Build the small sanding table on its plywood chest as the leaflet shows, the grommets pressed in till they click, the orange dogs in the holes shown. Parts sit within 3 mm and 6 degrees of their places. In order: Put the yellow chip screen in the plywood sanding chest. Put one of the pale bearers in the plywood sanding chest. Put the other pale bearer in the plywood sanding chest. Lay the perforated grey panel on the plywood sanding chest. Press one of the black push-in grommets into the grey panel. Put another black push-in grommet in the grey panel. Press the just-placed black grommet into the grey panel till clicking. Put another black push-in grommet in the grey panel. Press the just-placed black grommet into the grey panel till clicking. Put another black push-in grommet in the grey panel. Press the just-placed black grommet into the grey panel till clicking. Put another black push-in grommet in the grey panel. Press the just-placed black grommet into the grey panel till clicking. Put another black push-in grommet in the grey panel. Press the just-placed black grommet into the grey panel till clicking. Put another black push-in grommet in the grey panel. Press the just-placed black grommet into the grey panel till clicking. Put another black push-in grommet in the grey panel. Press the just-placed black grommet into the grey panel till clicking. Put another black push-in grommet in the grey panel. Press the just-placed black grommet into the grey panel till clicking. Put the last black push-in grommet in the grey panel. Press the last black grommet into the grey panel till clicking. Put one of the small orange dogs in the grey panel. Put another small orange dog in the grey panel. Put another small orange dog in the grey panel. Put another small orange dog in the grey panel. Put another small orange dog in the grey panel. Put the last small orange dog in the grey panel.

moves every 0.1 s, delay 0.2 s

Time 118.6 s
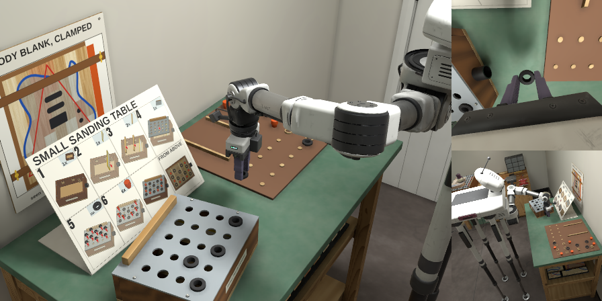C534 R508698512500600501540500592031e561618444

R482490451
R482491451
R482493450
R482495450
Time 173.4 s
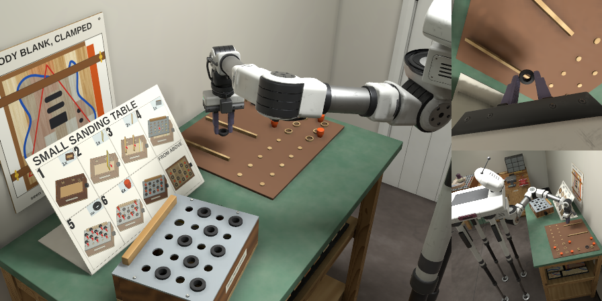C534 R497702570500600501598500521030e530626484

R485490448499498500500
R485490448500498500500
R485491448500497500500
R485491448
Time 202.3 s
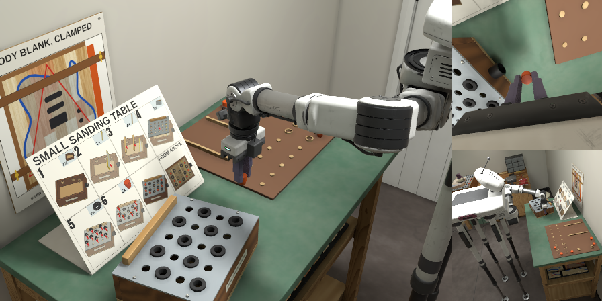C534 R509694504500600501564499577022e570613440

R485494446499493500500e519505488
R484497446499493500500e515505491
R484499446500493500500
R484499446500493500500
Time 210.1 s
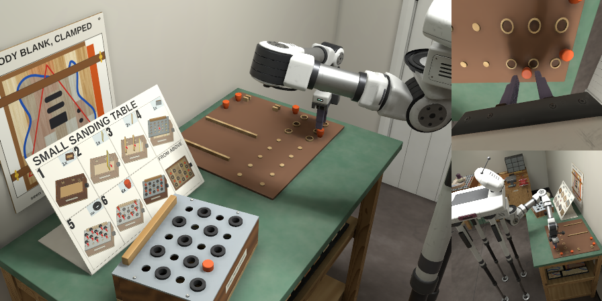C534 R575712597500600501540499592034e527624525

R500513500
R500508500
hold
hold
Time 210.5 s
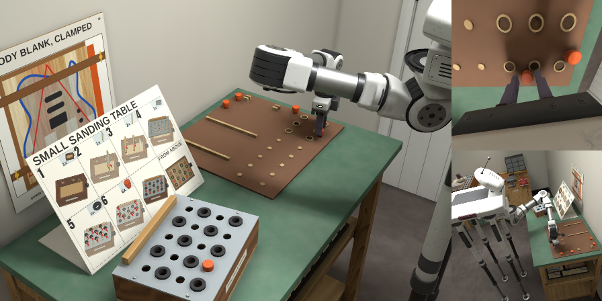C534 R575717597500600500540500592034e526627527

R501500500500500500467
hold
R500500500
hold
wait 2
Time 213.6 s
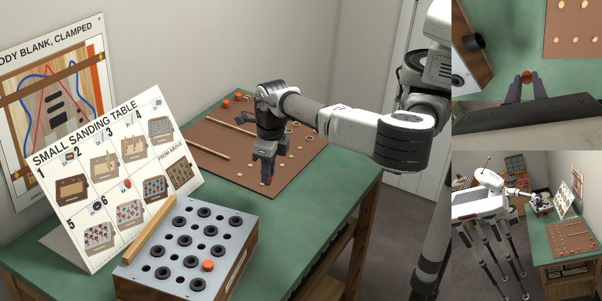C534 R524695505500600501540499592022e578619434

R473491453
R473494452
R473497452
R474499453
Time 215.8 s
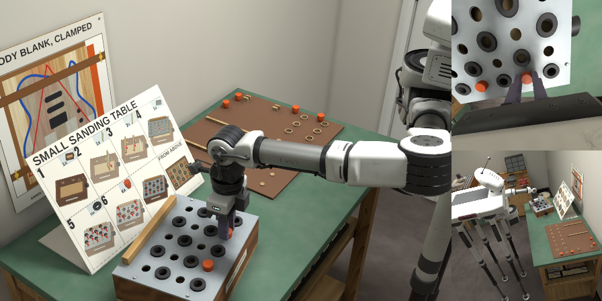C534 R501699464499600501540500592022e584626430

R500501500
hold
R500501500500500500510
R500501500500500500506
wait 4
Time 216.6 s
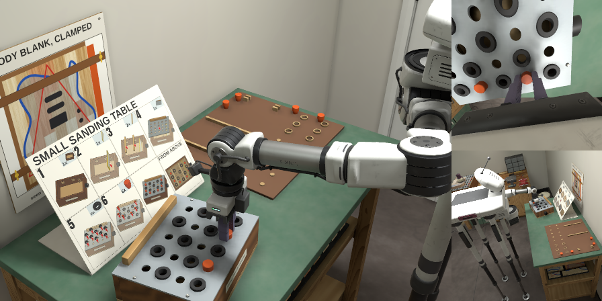C534 R501699464499600501540500592028e584626430

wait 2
R500493500
R500486501500500500505
R503485505
R506489511
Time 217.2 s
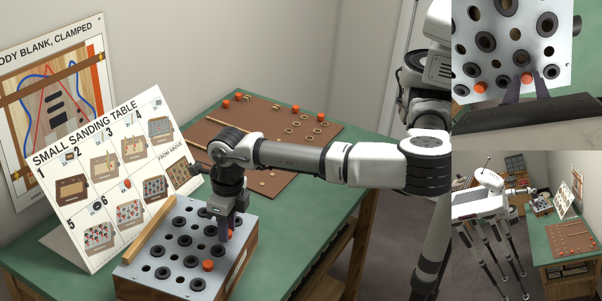C534 R501697464499600501540500592028e584625430

R511494523
R517498535e499497501
R522501544
R524504548
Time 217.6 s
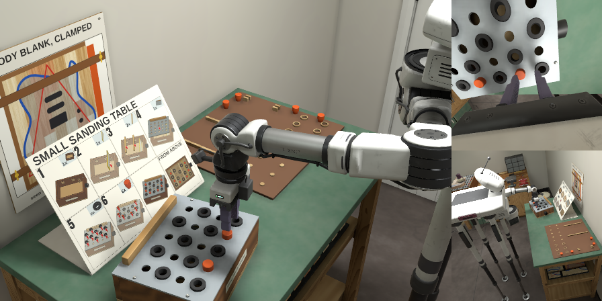C534 R505693474499600500540500592033e584622430

R524505549
R525505549
R525505549
R525506549
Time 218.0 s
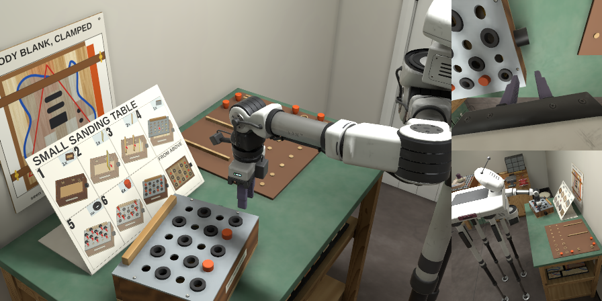C534 R516695495499600500540500592033e580620432

R525506550
R525506550
R524506550
R524506550e465502523
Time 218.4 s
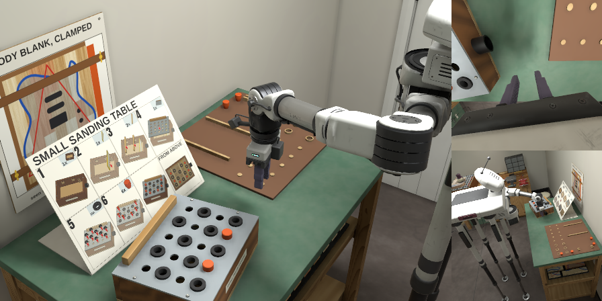C534 R527697516500600500540500592033e570619438

R525506550e463502529
R525506550e462500533
R525505549e462501538
R525505549e462502544
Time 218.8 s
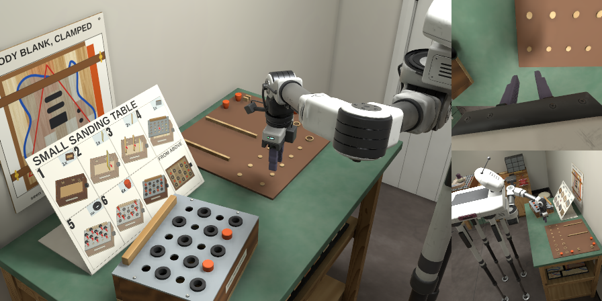C534 R537700537500600500540500592033e553619451

R525506550e463503549
R525506550e466504553
R525505550e470505556
R525505550e474505559
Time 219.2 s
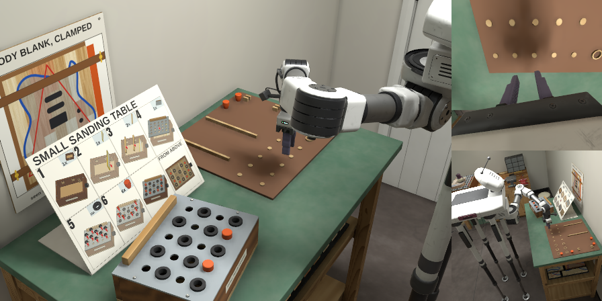C534 R548702558500600500540500592033e537620472

R525505550e479506562
R525505550e484507562
R525505550
R525505549
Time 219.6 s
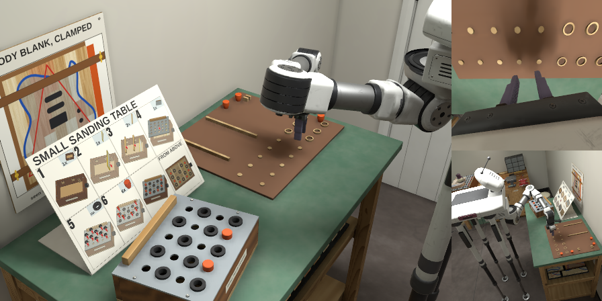C534 R557704577500600500540500592033e528622498

R526505549
R526505549
R525505549
R524505547
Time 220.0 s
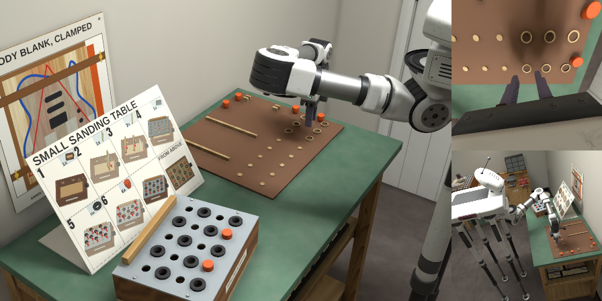C534 R568707598500600499540501592033e526625525

R520505539
R514505529
R508505516
R503504506
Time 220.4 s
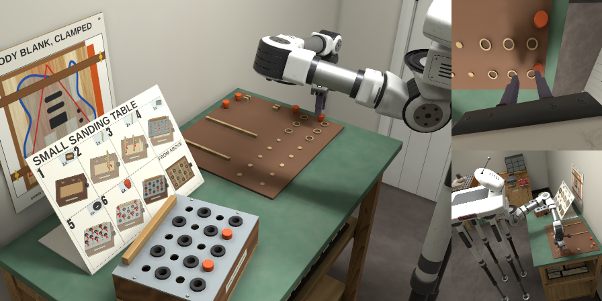C534 R578709618500600499540501592033e531628544

R500503501
R500501500
hold
hold
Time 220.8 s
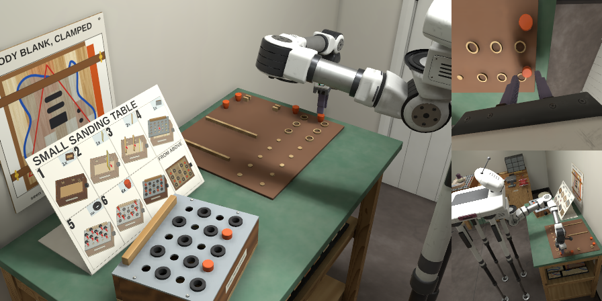C534 R578711619500600500540500592033e531629546

hold
R500506500
R500513501
R500516501
R499514500
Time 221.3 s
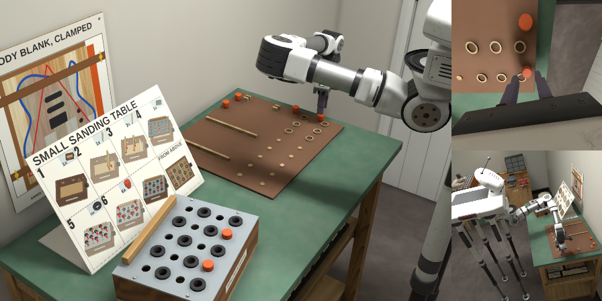C534 R579712619500600500540500592033e531630546

R499508499
R500503500
hold
R500500500500500500467
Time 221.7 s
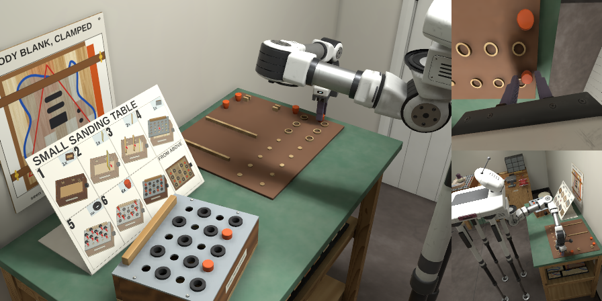C534 R578717619500600500540500592033e531632547

hold
hold
hold
hold
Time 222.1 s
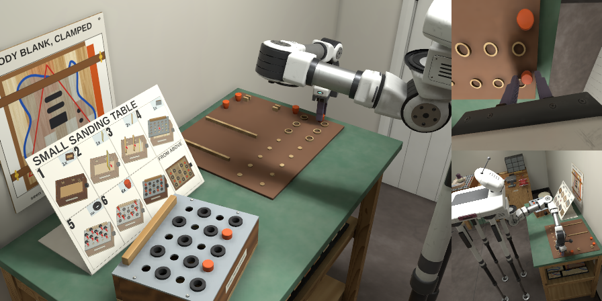C534 R578717619500600500540500592022e531632547

hold
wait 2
R500494500
R499488498
R494486488
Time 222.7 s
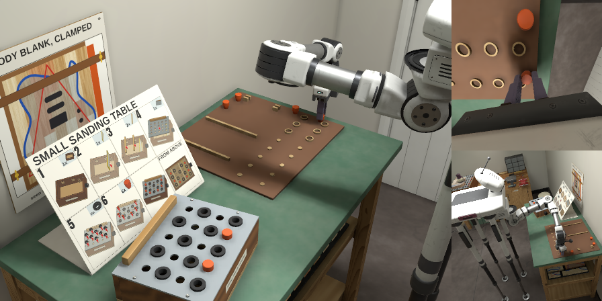C534 R578716619500600500540500592022e531632547

R488489477
R480491465e488493459
R475492457500500500500
R473492453
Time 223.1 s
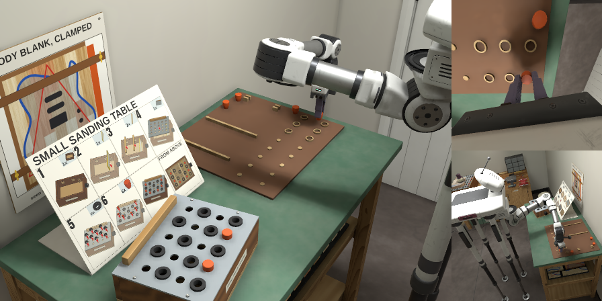C534 R573711610500600500540500592022e528628536

R473492451
R473492451
R473493451
R473493451
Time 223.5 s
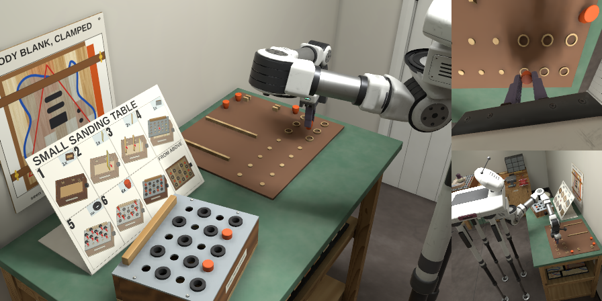C534 R562708590500600501540499592022e526624510

R473492451
R473492452
R473492452
R473493451
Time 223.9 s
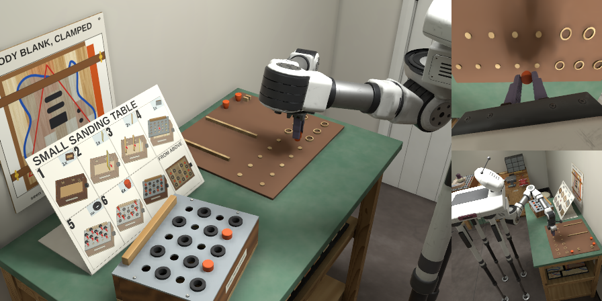C534 R551704569500600501540499592022e532620484

R474493451e530498447
R474492451e533499451
R474492451e535498456
R473492452e535498461
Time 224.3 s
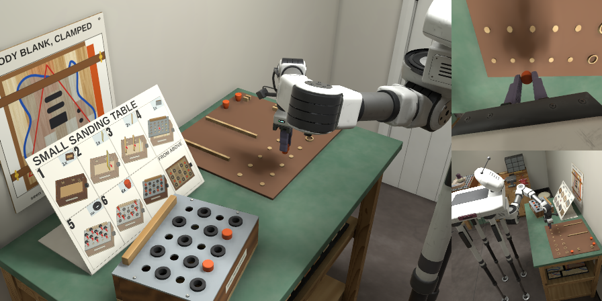C534 R539701548500600501540499592022e545618460

R473492452
R473492451499500500500
R473492451
R474492452
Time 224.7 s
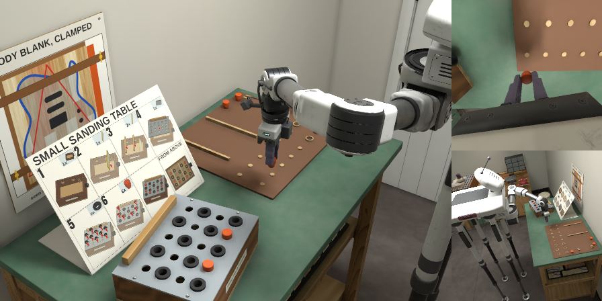C534 R528697527500600501540499592022e561618445

R474492452
R474492452
R474493452
R474493452
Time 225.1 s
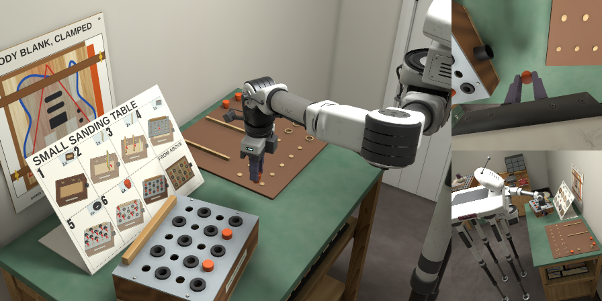C534 R515694504500600501540499592022e573618437

R473492452
R473492452
R474494452
R474495451500500500500
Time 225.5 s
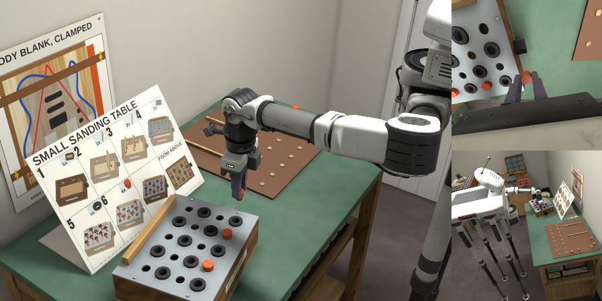C534 R505691486500600501540499592022e578620433

R473496452
R473498452
R473500452
R473500452
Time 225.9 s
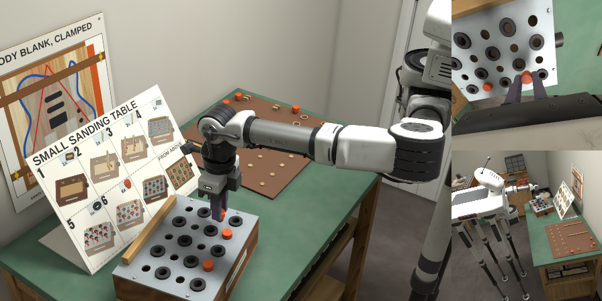C534 R494689465500600501540499592022e578622433

R473500452
R474502454
R476504456
R481508466
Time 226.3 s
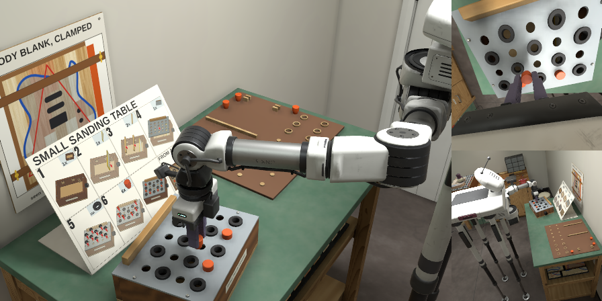C534 R483689444500600501540499592022e573626435

R487511478
R493510490
R497507498
hold
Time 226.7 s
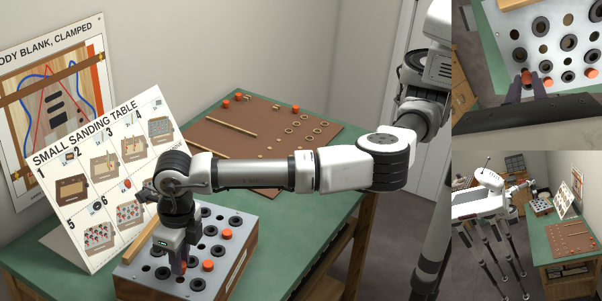C534 R477694433500600500540500592022e567630437

hold
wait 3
R500503499
R501507498
R501509498
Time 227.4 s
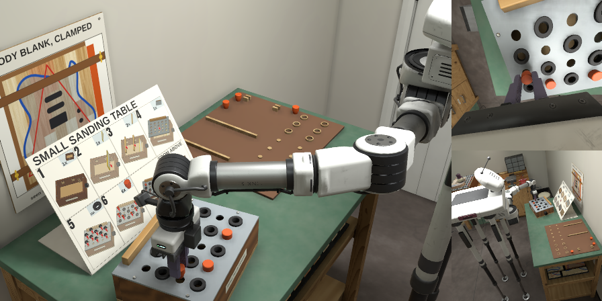C534 R477694433499600500540500592022e567631437

R500509499
R500508499
R500507500
R500504500
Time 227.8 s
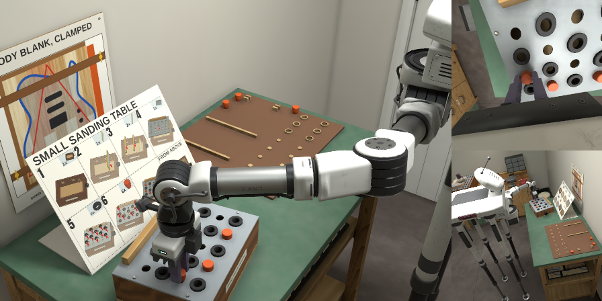C534 R477698433500600500540500592022e567632437

hold
R500501500501500500500
hold
R500501500500500500510
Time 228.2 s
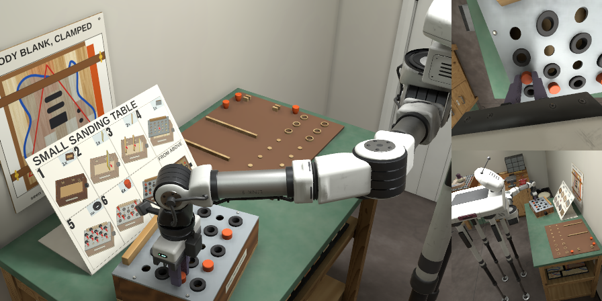C534 R477699433499600500540500592022e567633436

R500501500500500500506
hold
hold
hold
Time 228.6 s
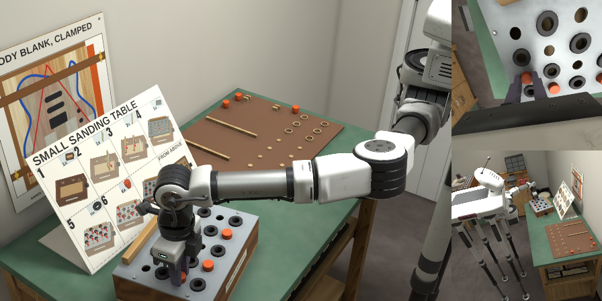C534 R477699433499600501540499592028e567633436

hold
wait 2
R500493500
R500487502500500500505
R503485508
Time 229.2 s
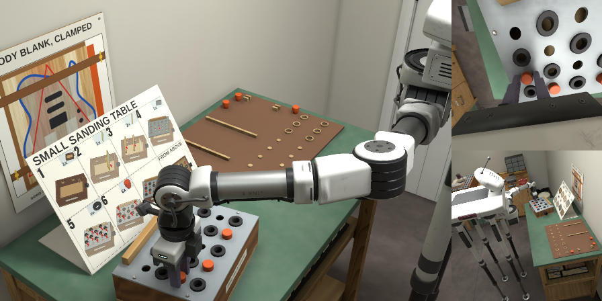C534 R477699433499600501540499592028e567633436

R508487518
R513492532
R518498543
R520500549e513496494
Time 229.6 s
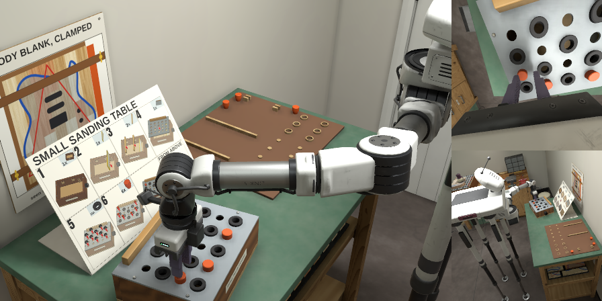C534 R479693438499600501540499592033e571629435

R521500552500500500500
R522501553
R522501552
R521501552
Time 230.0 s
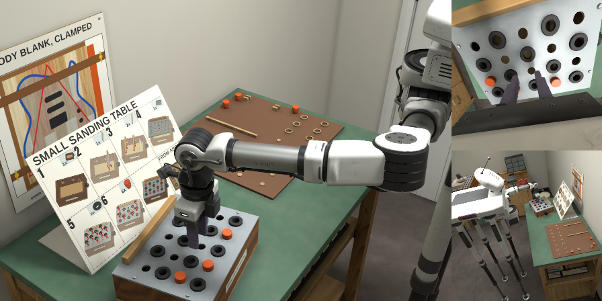C534 R488693459499600501540500592033e575626433

R521502552
R522504553500500499500
R522505553
R521505552
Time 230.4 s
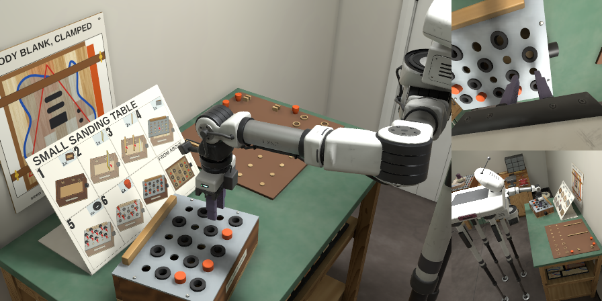C534 R498694485499600500540500592033e573623435

R521505551
R521506552
R521506553
R521506552
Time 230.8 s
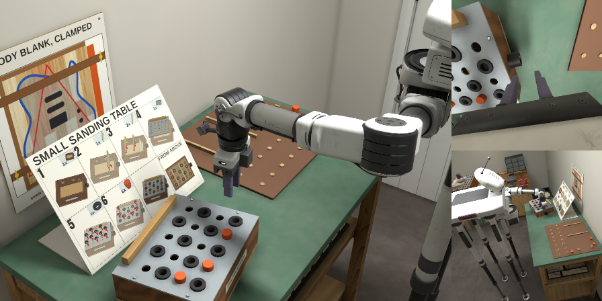C534 R506696504500600500540500592033e566621440

R522505552
R522505552e471502525
R521505552e470503528
R521506552e469503533
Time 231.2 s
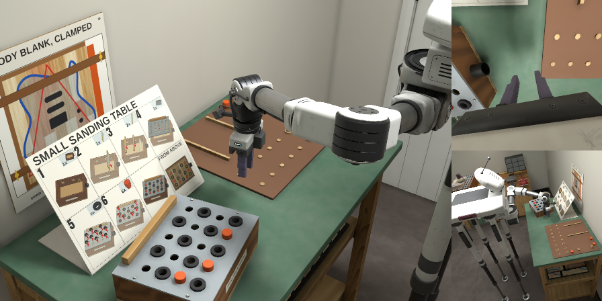C534 R516698527500600500540500592033e554621449

R521505552500500501500e469502537
R522505552
R522506552
R522506553
